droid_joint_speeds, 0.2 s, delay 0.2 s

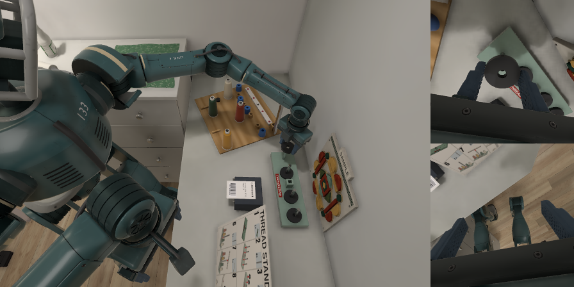R joints 112 32 -87 105 -68 99 -105, 399 -99 374, 0 0 -100, 0 -100 0, 110. L joints 84 45 -102 53 96 -75 69, 573 413 115, 0 1 -100, 87 -49 -1, 49. Torso joints 279. Base. Camera 553 -143 858, -26 51 -82, 91 41 -4

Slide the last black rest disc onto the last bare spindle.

[0.00, 0.00, 0.00, 0.00, 0.00, 0.00, 0.00, 0.00, -0.13, -0.06, 0.02, -0.12, -0.01, 0.10, -0.05, 0.60, 0.000, 0.000, 0.000, 0.00]
